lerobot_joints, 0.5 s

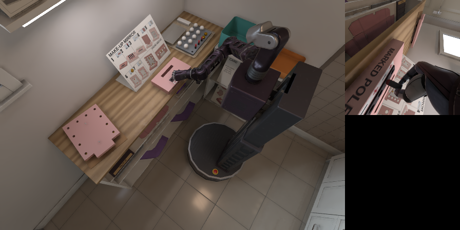R joints 50 45 -88 126 -17 -65 12, 491 -80 880, 82 -36 -45, 40 92 -1, 4, tips 14 27 104, 13 49 105, 6 37 54, -8 36 48, -18 34 43. Torso joints 653. Base. Camera 59 532 1817, 27 -34 -90, -83 -55 -4
{"j1.pos": 50.1, "j2.pos": 45.0, "j3.pos": -87.9, "j4.pos": 125.6, "j5.pos": -17.2, "j6.pos": -65.1, "j7.pos": 11.6, "grip.pos": 5, "thumb_x.pos": 13.6, "thumb_y.pos": 26.8, "thumb_z.pos": 103.6, "index_x.pos": 13.4, "index_y.pos": 49.4, "index_z.pos": 105.1, "middle_x.pos": 5.7, "middle_y.pos": 37.4, "middle_z.pos": 53.9, "ring_x.pos": -8.1, "ring_y.pos": 35.7, "ring_z.pos": 48.3, "little_x.pos": -18.3, "little_y.pos": 34.3, "little_z.pos": 43.5, "t1.pos": 652.8, "forward.pos": 0.0, "left.pos": 0.0, "turn_left.pos": 0.0}

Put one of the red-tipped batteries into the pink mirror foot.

{"j1.pos": 47.4, "j2.pos": 43.9, "j3.pos": -89.0, "j4.pos": 121.4, "j5.pos": -21.7, "j6.pos": -62.5, "j7.pos": 14.2, "grip.pos": 13, "thumb_x.pos": 13.4, "thumb_y.pos": 22.2, "thumb_z.pos": 104.0, "index_x.pos": 13.2, "index_y.pos": 54.5, "index_z.pos": 105.5, "middle_x.pos": 5.7, "middle_y.pos": 37.4, "middle_z.pos": 53.1, "ring_x.pos": -8.2, "ring_y.pos": 35.8, "ring_z.pos": 48.2, "little_x.pos": -18.3, "little_y.pos": 34.3, "little_z.pos": 42.6, "t1.pos": 652.6, "forward.pos": -0.2, "left.pos": 0.2, "turn_left.pos": 0.0}
